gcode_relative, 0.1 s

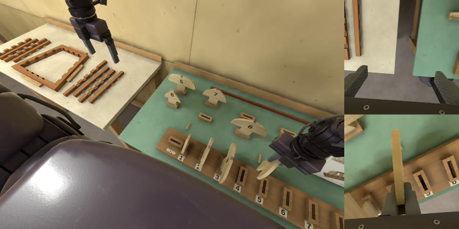R 386 -222 161, 0 -1 -100, -38 -93 0, 9. L 407 484 331, 0 0 -100, 0 -100 0, 110. Base. Head 28 57. Camera 116 34 646, 47 25 -84, 47 -88 0

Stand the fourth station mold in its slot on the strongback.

T1 G91 G1 X-14.0 Y11.0 Z0.1 A-0.1 B-0.1 C5.6 S0.0
